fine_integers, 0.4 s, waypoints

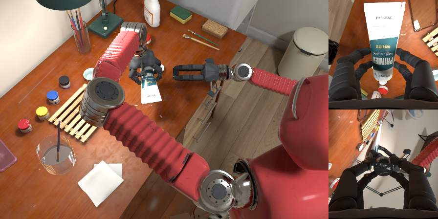R 565 190 182, 20 98 -4, -57 14 81, 29, tips 18 -22 146, 18 23 146, -18 22 146, -18 -21 146. L 605 298 138, 1 -19 -98, 10 98 -19, 53, tips 19 34 146, 18 -35 147, -18 -31 147, -18 31 147. Camera -187 454 1122, 53 -16 -83, -22 -97 4
56468,18995,18158,-4119,18868,17052,2929,1840,-2191,14642,1842,2338,14637,-1842,2218,14630,-1842,-2121,14608,60513,29781,13830,1566,31054,-3003,5336,1877,3436,14629,1842,-3500,14680,-1842,-3131,14677,-1842,3101,14659

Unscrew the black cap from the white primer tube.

57956,19356,15950,267,18889,20900,1372,1792,-1547,14469,1942,1532,14431,-1742,1418,14426,-1742,-1399,14404,64298,31227,8996,-7187,30509,-886,3835,1869,2792,14511,1842,-2672,14559,-1842,-2402,14547,-1842,2367,14535
